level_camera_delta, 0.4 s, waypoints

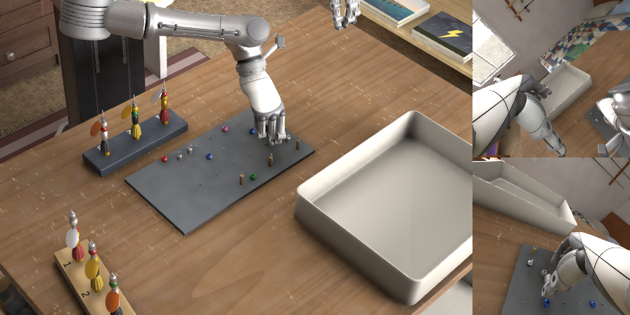R 128 1163 1288, 7 100 0, 38 -3 -93, 13, tips 16 30 122, 18 72 123, 6 47 79, -11 43 71. L 216 880 1365, 0 100 0, -56 0 83, 104, tips 9 10 133, 25 -112 135, 6 -113 135, -11 -113 131. Camera 1203, 3 69 72, 100 -5 0

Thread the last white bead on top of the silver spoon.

R502529501500500500499t500501500i500500500m500500500r500500500 L500500500500500500500
